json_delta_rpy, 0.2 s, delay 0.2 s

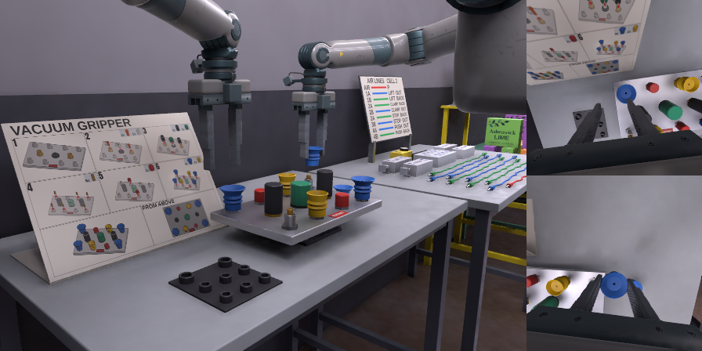R 585 -171 149, 0 0 -100, -8 -100 0, 57. L 538 206 179, -1 0 -100, 1 -100 0, 59. Base. Camera -118 797 340, 66 -72 -21, -74 -68 0

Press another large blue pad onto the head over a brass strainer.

{"right": {"position": {"x": -9.2, "y": 17.0, "z": -0.5}, "rotation": {"roll": -0.1, "pitch": 0.1, "yaw": 1.2}, "grip": 0.36}, "left": {"position": {"x": 4.5, "y": 4.3, "z": -0.8}}}
